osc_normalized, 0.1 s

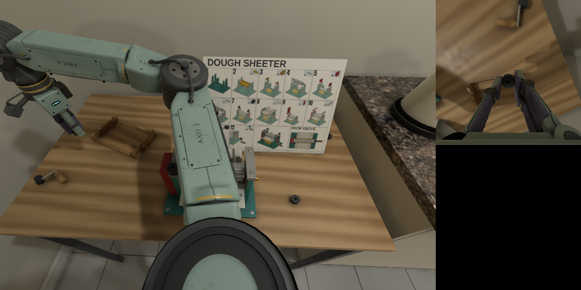R 605 441 925, 2 2 -100, 57 82 2, 23. Base. Head 2 52. Camera 231 2 1340, 62 2 -79, 3 -100 0

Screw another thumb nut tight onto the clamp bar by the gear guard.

[-0.037, -0.133, 0.061, -0.005, -0.002, 0.113, 0.73, 0.000, 0.000, 0.000, 0.000, 0.000]
